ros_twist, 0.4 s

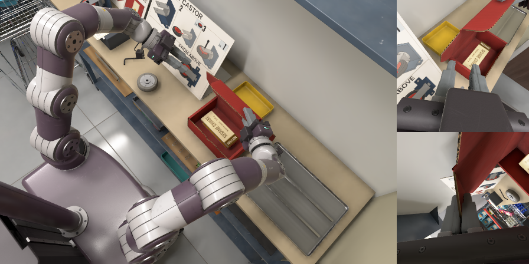R 547 -133 247, 54 79 -29, -51 3 -86, 6. L 521 130 267, 36 -74 -57, -90 -44 0, 26. Base. Camera 104 -296 1073, 31 25 -92, 71 -71 5

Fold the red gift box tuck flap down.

right_twist: {linear: {x: 0.008, y: 0.000, z: 0.004}, angular: {x: 0.00, y: 0.12, z: 0.00}}
right_gripper: {position: 0.026}
left_twist: {linear: {x: 0.001, y: 0.000, z: 0.000}, angular: {x: 0.00, y: 0.00, z: 0.00}}
left_gripper: {position: 0.026}
cmd_vel: {linear: {x: 0.000, y: 0.000}, angular: {z: 0.000}}
